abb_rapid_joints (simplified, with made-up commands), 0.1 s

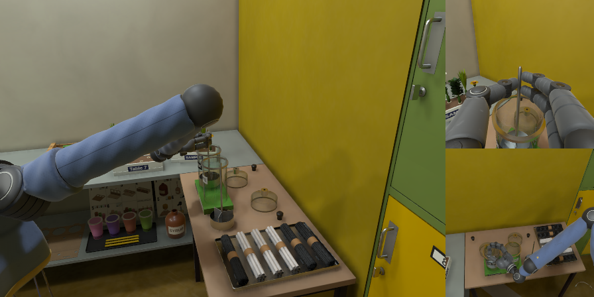R joints -46 127 25 127 1 -81 -144, 853 -438 1050, 93 -37 -1, -37 -93 0, 2, tips 0 -13 176, 15 11 178, -15 11 178. Torso joints 533. Base. Camera -432 -1077 1603, 84 36 -39, 39 -92 -2
MoveAbsJ [-45.8,127.4,24.7,127.1,0.6,-81.2,-144.2], v10, fine, tool0;
g_MoveTo 1.7;
Set_thumb [0.0,-13.0,175.7];
Set_index [15.2,11.0,177.7];
Set_middle [-15.2,11.4,177.7];
Set_torso [533.0];
Set_base [0.0,0.0,0.0];

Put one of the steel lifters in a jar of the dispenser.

MoveAbsJ [-40.2,134.1,13.5,127.3,6.5,-78.0,-139.8], v500, fine, tool0;
g_MoveTo 0.0;
Set_thumb [0.0,6.4,165.8];
Set_index [15.2,-5.8,169.9];
Set_middle [-15.2,-4.7,170.6];
Set_base [-0.1,0.0,0.0];
